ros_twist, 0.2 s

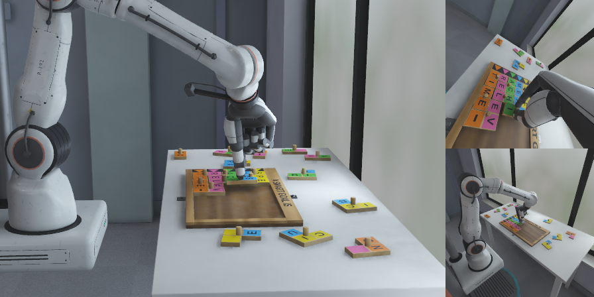R 519 60 56, 0 0 -100, 27 96 0, 0, tips 19 53 177, 23 81 178, 9 64 91, -14 60 81, -31 59 74. Base. Camera 384 -1474 448, 6 97 -22, 100 -6 0

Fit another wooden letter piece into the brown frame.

twist: {linear: {x: -0.005, y: -0.004, z: -0.003}, angular: {x: 0.04, y: 0.02, z: 0.02}}
gripper: {position: 0.000}
thumb: {thumb_x: 0.000, thumb_y: 0.000, thumb_z: 0.000}
index: {index_x: 0.000, index_y: 0.000, index_z: 0.000}
middle: {middle_x: 0.000, middle_y: 0.000, middle_z: 0.000}
ring: {ring_x: 0.000, ring_y: 0.000, ring_z: 0.000}
little: {little_x: 0.000, little_y: 0.000, little_z: 0.000}
cmd_vel: {linear: {x: 0.000, y: 0.000}, angular: {z: 0.00}}
